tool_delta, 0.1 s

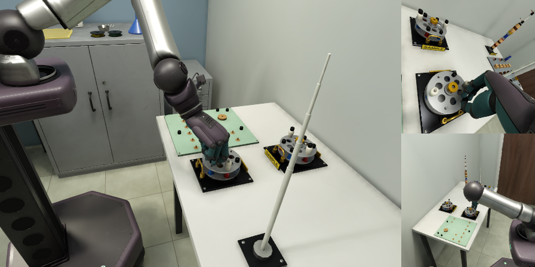R 47 415 486, 0 100 0, 88 0 -47, 5, tips 15 36 124, 24 55 126, 6 57 125, -10 41 60, -21 40 54. Base. Camera 486, 2 57 82, 100 -4 0

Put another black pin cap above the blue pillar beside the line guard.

R499499502500500501495t500506499i499496499m500498499r500500500l501500500 B500500500
